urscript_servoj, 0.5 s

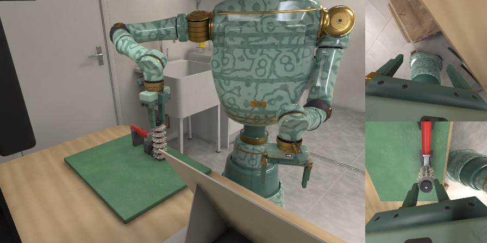R joints 76 83 -91 132 102 -92 10, 314 -351 165, 0 0 -100, -93 37 0, 39. L joints 19 -4 -26 94 56 -140 81, 403 81 30, 0 0 -100, 0 -100 0, 110. Torso joints 388. Camera 1134 -51 538, -89 -22 -40, -23 97 -4
servoj([1.3240, 1.4460, -1.5868, 2.2965, 1.7810, -1.6046, 0.1683]) # right
rq_move(163) # right
servoj([0.3283, -0.0702, -0.4498, 1.6465, 0.9843, -2.4377, 1.4053]) # left
rq_move(0) # left
set_torso([0.388])

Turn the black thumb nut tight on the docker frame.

servoj([1.3549, 1.4455, -1.6232, 2.2968, 1.7735, -1.5972, -0.9437]) # right
servoj([0.3288, -0.0676, -0.4524, 1.6431, 0.9824, -2.4306, 1.4029]) # left
set_torso([0.389])
